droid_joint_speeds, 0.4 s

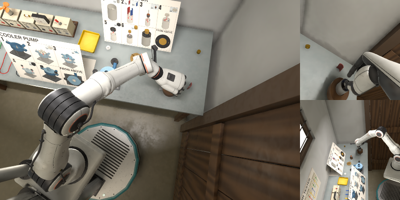R joints 7 35 100 128 -52 -50, 678 -218 104, 5 -12 -99, 28 -95 13, 3, tips 22 49 176, 23 84 178, 9 62 105, -14 57 93, -30 55 85. Torso joints 575. Camera 349 -258 1114, 18 11 -98, 53 -85 1

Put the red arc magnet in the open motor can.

[0.31, 0.07, -0.05, -0.37, 0.51, 0.29, 0.98, 0.000, 0.000, 0.000, 0.000, 0.000, 0.000, 0.000, 0.000, 0.000, 0.000, 0.000, 0.000, 0.000, 0.000, 0.000, 0.000]
